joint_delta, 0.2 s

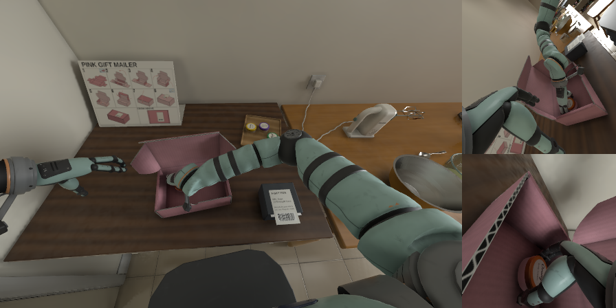R joints 81 18 -91 92 47 -63 63, 460 109 20, 27 -15 -95, 48 88 0, 65, tips 13 1 104, 18 78 105, 3 78 105. L joints 8 85 7 135 111 -59 -1, 389 249 231, 20 -8 -98, -48 86 -17, 81, tips 13 10 103, 17 -87 105, 3 -90 105. Torso joints 216. Base. Head -11 43. Camera 155 -13 580, 59 -14 -79, -19 -98 3

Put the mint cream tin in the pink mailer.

R515510510521523482502501t500499500i500500500m500500500 L499500501500500500500499t500500500i500498500m500500500 B500500500 E500500
